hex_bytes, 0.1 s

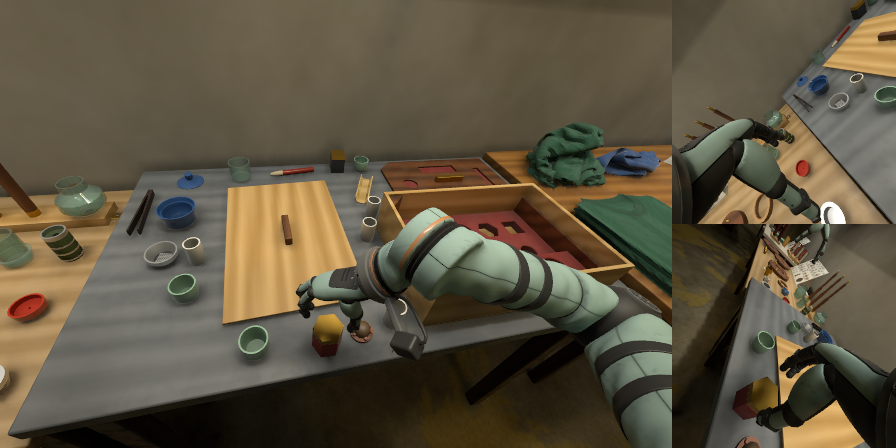R 19 379 208, 0 100 0, -94 0 35, 56, tips 12 5 104, 18 74 106, 3 73 105. L -437 277 181, 1 100 0, 24 0 -97, 81, tips 13 10 103, 18 -89 104, 3 -90 105. Base. Head -14 26. Camera 467, 5 68 74, 100 -8 0

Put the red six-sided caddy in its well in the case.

8007FD8797F47E981C5EB7F983B8088017E18088007D9801800800800800800800000800800800800800800800800800800800800800800
